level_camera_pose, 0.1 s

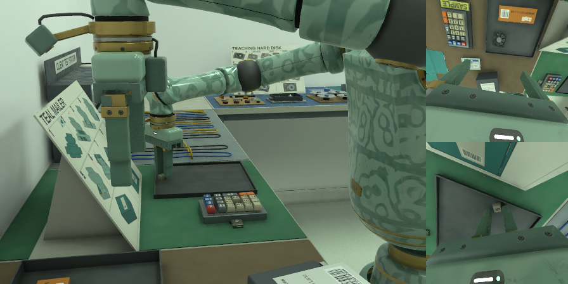R -130 381 1078, -1 100 0, -67 -1 74, 25. L -96 152 478, 0 100 0, -3 0 100, 110. Base. Camera 408, 0 27 96, 100 0 0
R467595520499600500433499574025 L476538370500600500497500600110 B500500500

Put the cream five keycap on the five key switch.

R467597520499600500433499574025
